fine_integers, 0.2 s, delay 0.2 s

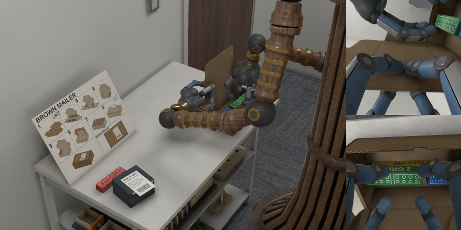R 402 179 107, 16 8 -98, 34 93 13, 70, tips 0 -44 179, 45 0 179, 0 45 179, -45 0 179. L 442 325 161, 43 -90 -4, -73 -32 -61, 9, tips 0 17 173, 17 3 173, 0 -12 171, -13 -2 173. Base. Camera -1182 1297 1445, 72 -35 -60, -45 -89 -1
40168,17930,10688,5314,29494,1564,6956,0,-4414,17888,4452,-48,17937,13,4502,17873,-4494,-26,17921,44154,32473,16109,12915,-15942,19247,938,0,1655,17334,1716,296,17319,-36,-1243,17137,-1275,-167,17339,0,0,0

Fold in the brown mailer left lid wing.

41002,19856,19949,5148,28660,2275,6392,0,-4194,17887,4273,53,17876,13,4281,17895,-4206,-25,17899,44186,32479,15583,12957,-15924,19238,0,0,452,16582,-282,-404,15967,-23,651,15739,1127,233,15588,5,-5,-4
